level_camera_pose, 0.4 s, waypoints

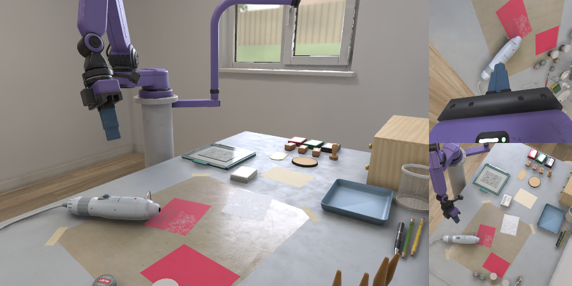R -244 179 672, 23 94 -24, 66 -33 -68, 0. Camera 365, 0 28 96, 100 0 0
R439545418523594476566467432000

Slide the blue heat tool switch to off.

R433559409524592468555460427000
